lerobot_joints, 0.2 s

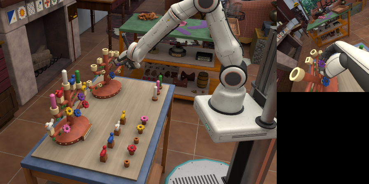R joints 26 22 118 107 -50 37, 553 -437 188, 64 -50 -58, -71 -68 -20, 29, tips 21 42 176, 34 92 178, 9 93 177, -14 60 79, -31 60 72. Torso joints 531. Base. Camera 668 1028 879, -14 -84 -52, -99 15 3
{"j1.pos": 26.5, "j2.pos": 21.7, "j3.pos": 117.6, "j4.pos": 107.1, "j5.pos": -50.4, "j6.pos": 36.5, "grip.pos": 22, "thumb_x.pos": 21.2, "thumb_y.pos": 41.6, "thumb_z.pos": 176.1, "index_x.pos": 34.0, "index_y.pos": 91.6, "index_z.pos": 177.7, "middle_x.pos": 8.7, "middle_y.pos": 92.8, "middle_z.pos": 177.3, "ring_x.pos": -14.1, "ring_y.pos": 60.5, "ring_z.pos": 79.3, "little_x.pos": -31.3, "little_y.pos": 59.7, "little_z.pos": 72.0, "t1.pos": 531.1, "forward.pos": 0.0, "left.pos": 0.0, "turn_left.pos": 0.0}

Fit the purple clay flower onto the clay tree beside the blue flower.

{"j1.pos": 26.5, "j2.pos": 21.9, "j3.pos": 117.4, "j4.pos": 107.0, "j5.pos": -50.3, "j6.pos": 36.4, "grip.pos": 11, "thumb_x.pos": 22.2, "thumb_y.pos": 45.6, "thumb_z.pos": 175.1, "index_x.pos": 33.4, "index_y.pos": 89.8, "index_z.pos": 177.5, "middle_x.pos": 8.2, "middle_y.pos": 90.3, "middle_z.pos": 176.8, "ring_x.pos": -14.2, "ring_y.pos": 60.8, "ring_z.pos": 78.9, "little_x.pos": -30.8, "little_y.pos": 59.7, "little_z.pos": 72.1, "t1.pos": 530.9, "forward.pos": 0.0, "left.pos": 0.2, "turn_left.pos": 0.0}
